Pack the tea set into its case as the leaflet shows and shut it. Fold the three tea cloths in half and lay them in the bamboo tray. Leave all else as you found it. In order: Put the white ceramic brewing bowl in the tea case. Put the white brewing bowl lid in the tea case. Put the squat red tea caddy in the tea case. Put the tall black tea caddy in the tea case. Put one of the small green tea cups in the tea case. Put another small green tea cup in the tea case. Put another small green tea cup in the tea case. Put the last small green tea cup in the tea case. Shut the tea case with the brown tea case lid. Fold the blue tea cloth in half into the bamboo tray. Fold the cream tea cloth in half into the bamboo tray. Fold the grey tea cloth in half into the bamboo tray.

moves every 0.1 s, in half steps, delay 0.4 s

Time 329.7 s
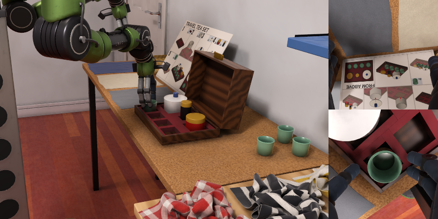C521 R489606552514599491476495403067t500457646i512541647m488541647e441540463 L463568623526597502490500599126t500575645i512426647m488426647e379541564

R568460411505484509500
R573472402505484509500
R572482397505486507500
R570490395505488505500
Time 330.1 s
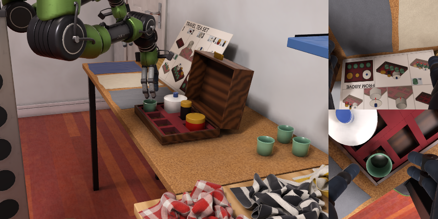C521 R493596548512599494481496402068t500457646i512542647m488542647e438539461 L463568623526597502490500599126t500575645i512426647m488426647e379541564

R567496391503490506500
R567498389
R566498387501494504500
R565500390501494506500
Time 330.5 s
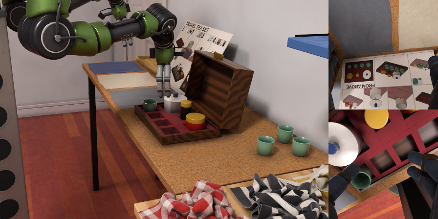C521 R503591536507600497489498401068t500457646i512542647m488542647e431538464 L463568623526597502490500599126t500575645i512426647m488426647e379541564

R569500391501494506500
R572500395501494506500
R578502400
R585504405
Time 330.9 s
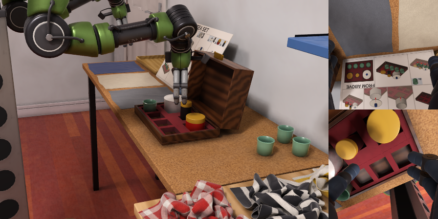C521 R514591519504600500494500400068t500457646i512542647m488542647e431539471 L463568623526597502490500599126t500575645i512426647m488426647e379541564

R592508412
R598512421
R606518434
R610522448
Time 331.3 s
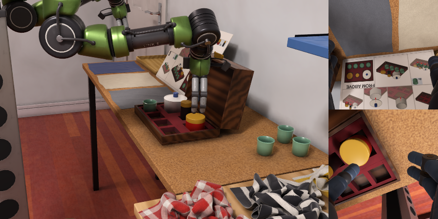C521 R527591500501600501497501400068t500457646i512542647m488542647e440541477 L463568623526597502490500599126t500575645i512426647m488426647e379541564

R608524466
R605526483
R594526496
R584526506
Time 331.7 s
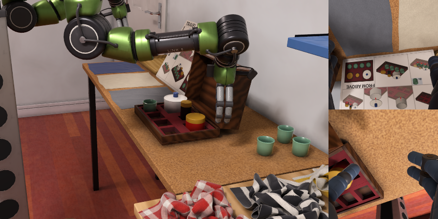C521 R542593488500600501498501400068t500457646i512542647m488542647e456541476 L463568623526597502490500599126t500575645i512426647m488426647e379541564

R572522510
R560520511
R548516511
R538514511
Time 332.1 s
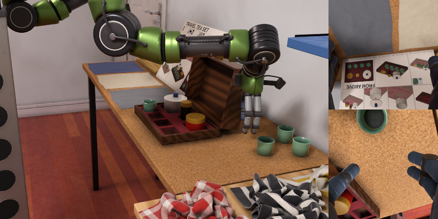C521 R560598484500600501498501400068t500457646i512542647m488542647e473537474 L463568623526597502490500599126t500575645i512426647m488426647e379541564

R524508509
hold
hold
hold
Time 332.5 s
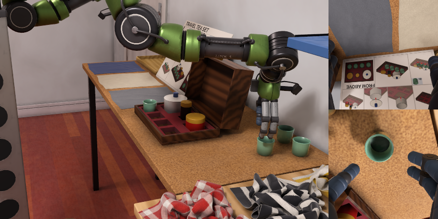C521 R570601485500600500498500400068t500457646i512542647m488542647e485533474 L463568623526597502490500599126t500575645i512426647m488426647e379541564

hold
hold
hold
R496508501
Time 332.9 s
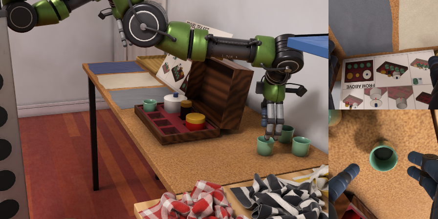C521 R574603486500600500498500400068t500457646i512542647m488542647e488532474 L463568623526597502490500599126t500575645i512426647m488426647e379541564

R496518503498500500500
R496526503
R496528503
R496530501
R496530501
R498526498
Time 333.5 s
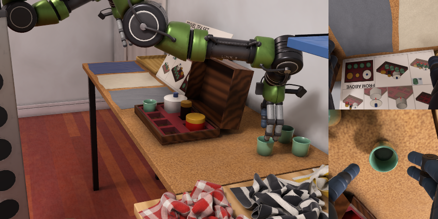C521 R574603486500600500498500400068t500457646i512542647m488542647e488532474 L463568623526597502490500599126t500575645i512426647m488426647e379541564

R498522500
R498514500
hold
R498502500
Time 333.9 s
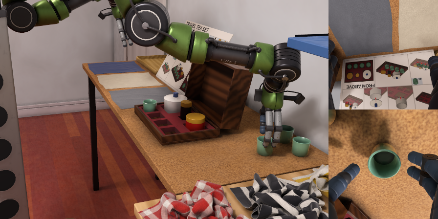C521 R573608487500600500498500400068t500457646i512542647m488542647e489531474 L463568623526597502490500599126t500575645i512426647m488426647e379541564

hold
hold
hold
Rt500505500i500495500m500495500
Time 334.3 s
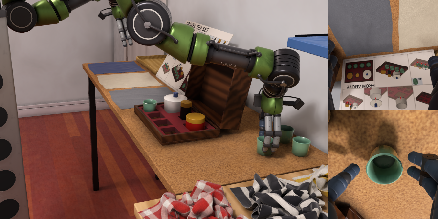C521 R573612487500600500498500400068t500457646i512542647m488542647e490531474 L463568623526597502490500599126t500575645i512426647m488426647e379541564

hold
Rt500505500i500495500m500495500
Rt500505500i500495500m500495500
Rt500505500i500495500m500495500
Rt500505500i500495500m500495500
Rt500505500i500495500m500495500
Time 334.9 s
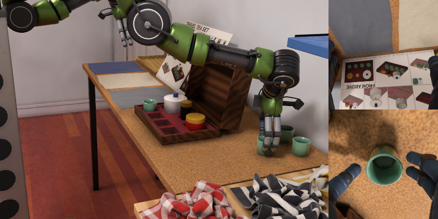C521 R573612487500600500498500400062t500460646i512539647m488539647e490531474 L463568623526597502490500599126t500575645i512426647m488426647e379541564

Rt500505500i500495500m500495500
Rt500505500i500495500m500495500
Rt500505500i500495500m500494500
Rt500502500i500499500m500498500
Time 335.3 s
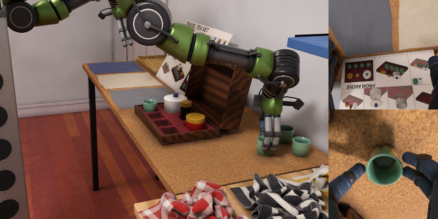C521 R573612487500600500498500400052t500465646i512534647m488534647e490531474 L463568623526597502490500599126t500575645i512426647m488426647e379541564

Rt500506498i500496499m500496499
Rt500510497i500493498m500493498
Rt500512497i500491498m500491498
Ri500491498m500490498
hold
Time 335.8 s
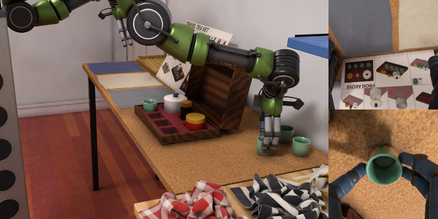C521 R573612487500600500498500400043t500470646i512529647m488529647e490531474 L463568623526597502490500599126t500575645i512426647m488426647e379541564

hold
hold
hold
R498496500
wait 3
R496488501
R496476501
R492458501
R486446500
R467442499500498500500
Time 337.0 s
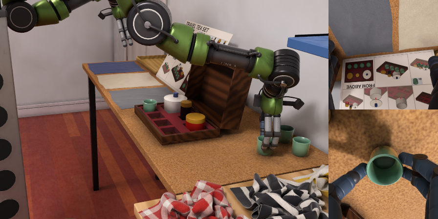C521 R573612487500600500498500400041t500471645i512529647m488529647e490531474 L463568623526597502490500599126t500575645i512426647m488426647e379541564

R443446496500496500500
R418452494500494500500
R398460493500494500500
R386470496500492500500
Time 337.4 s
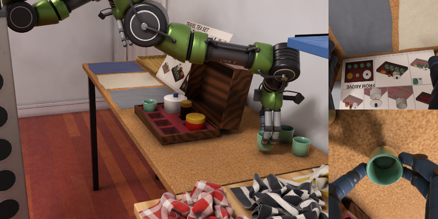C521 R573607487500600500498500400041t500471645i512529647m488529647e488532475 L463568623526597502490500599126t500575645i512426647m488426647e379541564

R379480501
R376488510498492502500
R375494518498492502500
R379496528500490502500
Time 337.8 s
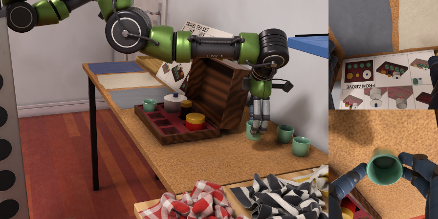C521 R562599486501600500500500400041t500471645i512529647m488529647e476537475 L463568623526597502490500599126t500575645i512426647m488426647e379541564

R380498538500490500500
R386498547500490500500
R388500553500492500500
R397500555
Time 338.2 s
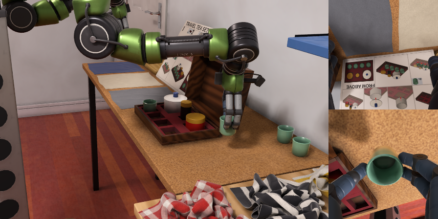C521 R543597487500600499504499400041t500471645i512529647m488529647e458540476 L463568623526597502490500599126t500575645i512426647m488426647e379541564

R407502556500494502500
R421506554
R433512550
R448520544502500500500
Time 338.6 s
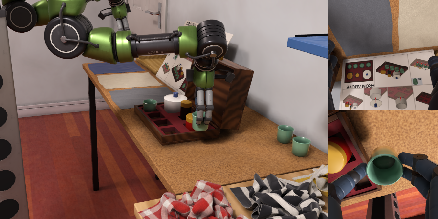C521 R527597492501600499509499400041t500471645i512529647m488529647e440541477 L463568623526597502490500599126t500575645i512426647m488426647e379541564

R461524536
R475526526
R484524516
R493518509
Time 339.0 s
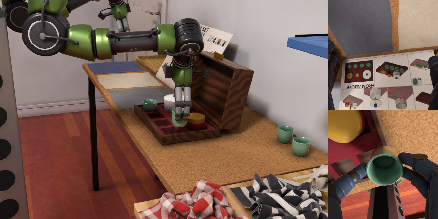C521 R513598501500600499512499401041t500471645i512529647m488529647e428539475 L463568623526597502490500599126t500575645i512426647m488426647e379541564

hold
R498504500
hold
R498498498
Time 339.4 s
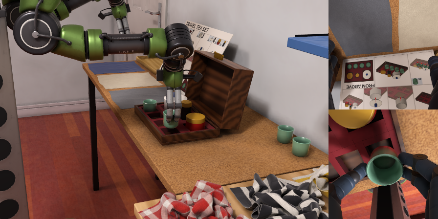C521 R506602507500600499512499401041t500471645i512529647m488529647e424538472 L463568623526597502490500599126t500575645i512426647m488426647e379541564

hold
hold
R500504500
R500510500
R500516500
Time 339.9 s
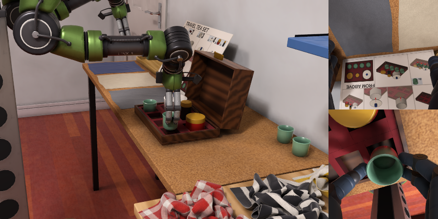C521 R506603508500600499512499401041t500471645i512529647m488529647e424538472 L463568623526597502490500599126t500575645i512426647m488426647e379541564

R500518500
R500520498
R498520498
R498518498
R498516500
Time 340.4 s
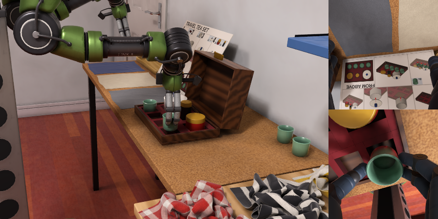C521 R506604508500600499512499401041t500471645i512529647m488529647e425538472 L463568623526597502490500599126t500575645i512426647m488426647e379541564

hold
hold
hold
R498500498
